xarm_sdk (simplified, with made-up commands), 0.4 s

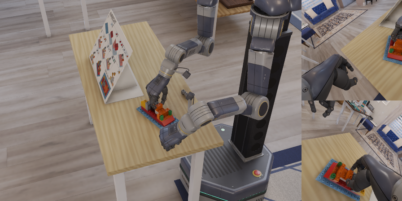R 427 10 71, -3 1 -100, 95 30 -2, 15, tips 15 26 124, 15 67 124, 7 45 63, -10 43 56, -22 42 51. L 477 270 112, -22 -19 -96, -92 37 14, 11, tips 15 -28 124, 15 -65 125, 7 -43 74, -10 -40 66, -22 -39 60. Base. Camera 861 1093 1111, -26 -71 -66, -93 36 -2
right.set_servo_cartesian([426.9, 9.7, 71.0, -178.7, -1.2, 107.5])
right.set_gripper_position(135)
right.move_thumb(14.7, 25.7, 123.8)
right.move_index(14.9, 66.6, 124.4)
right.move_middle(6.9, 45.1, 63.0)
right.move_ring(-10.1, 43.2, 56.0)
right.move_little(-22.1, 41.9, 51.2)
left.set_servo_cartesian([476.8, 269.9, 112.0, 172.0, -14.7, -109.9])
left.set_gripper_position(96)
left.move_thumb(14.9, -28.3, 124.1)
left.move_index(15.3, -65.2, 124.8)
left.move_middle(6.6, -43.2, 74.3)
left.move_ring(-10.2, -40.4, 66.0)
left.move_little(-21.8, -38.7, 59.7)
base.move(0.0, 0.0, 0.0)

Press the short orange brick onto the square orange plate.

right.set_servo_cartesian([426.3, 9.5, 70.8, -178.4, -1.1, 107.6])
right.set_gripper_position(182)
right.move_thumb(14.9, 21.3, 124.0)
right.move_index(15.1, 70.5, 125.0)
right.move_middle(6.9, 45.2, 62.9)
right.move_ring(-10.3, 43.4, 55.7)
right.move_little(-21.7, 42.0, 51.3)
left.set_servo_cartesian([477.6, 270.0, 111.8, 171.9, -14.8, -109.9])
left.set_gripper_position(93)
left.move_thumb(14.8, -28.2, 124.1)
left.move_index(15.2, -64.8, 124.8)
left.move_middle(6.6, -43.3, 74.5)
left.move_ring(-10.3, -40.4, 65.9)
left.move_little(-21.5, -38.6, 59.7)
base.move(-0.1, -0.1, 0.0)
